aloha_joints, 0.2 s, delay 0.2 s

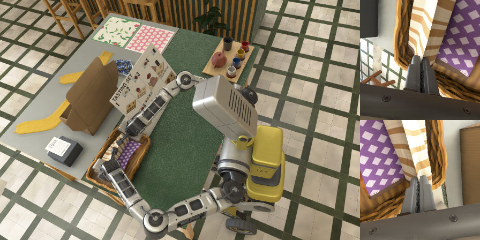R joints 112 -2 -115 67 86 -68 -9, 599 24 89, 56 -10 -83, 81 -15 56, 3. L joints 107 41 -107 80 86 -57 -58, 635 226 88, 55 -10 -83, -81 15 -56, 2. Torso joints 236. Base. Camera 75 499 1186, 21 -48 -85, -96 -26 -10
[1.862, 0.722, -1.861, 1.405, 1.495, -0.988, -1.010, 0.02, 1.956, -0.033, -2.000, 1.165, 1.502, -1.195, -0.155, 0.02, 0.236, 0.000, 0.000, 0.000]

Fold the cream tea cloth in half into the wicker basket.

[1.863, 0.753, -1.888, 1.463, 1.490, -1.005, -0.982, 0.00, 1.948, -0.026, -2.006, 1.218, 1.524, -1.200, -0.118, 0.00, 0.236, 0.000, 0.000, 0.000]
